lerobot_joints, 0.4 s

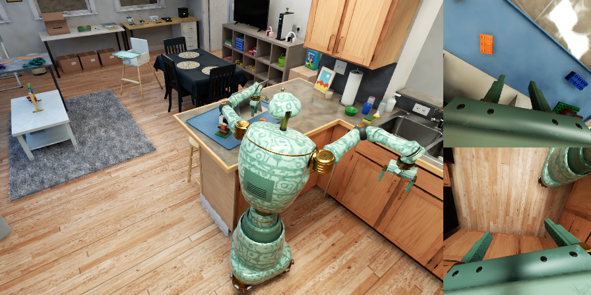R joints 111 13 68 114 25 129 2, 207 -567 181, 0 0 -100, 0 100 0, 110. L joints 94 60 -70 84 -143 133 -106, 527 415 102, -1 -1 -100, -99 -17 1, 50. Torso joints 284. Base. Camera -1041 -422 1098, 64 47 -60, 59 -80 0
{"right_j1.pos": 110.6, "right_j2.pos": 13.3, "right_j3.pos": 67.9, "right_j4.pos": 113.8, "right_j5.pos": 25.3, "right_j6.pos": 129.4, "right_j7.pos": 2.1, "right_grip.pos": 100, "left_j1.pos": 93.8, "left_j2.pos": 60.1, "left_j3.pos": -69.7, "left_j4.pos": 84.0, "left_j5.pos": -142.9, "left_j6.pos": 132.7, "left_j7.pos": -106.2, "left_grip.pos": 45, "t1.pos": 283.7, "forward.pos": 0.0, "left.pos": 0.0, "turn_left.pos": 0.0}

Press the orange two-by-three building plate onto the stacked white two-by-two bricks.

{"right_j1.pos": 110.4, "right_j2.pos": 13.3, "right_j3.pos": 68.0, "right_j4.pos": 113.8, "right_j5.pos": 25.4, "right_j6.pos": 129.4, "right_j7.pos": 2.1, "right_grip.pos": 100, "left_j1.pos": 94.5, "left_j2.pos": 42.3, "left_j3.pos": -73.3, "left_j4.pos": 59.5, "left_j5.pos": -142.5, "left_j6.pos": 123.4, "left_j7.pos": -105.1, "left_grip.pos": 45, "t1.pos": 284.4, "forward.pos": 0.0, "left.pos": 0.0, "turn_left.pos": 0.0}
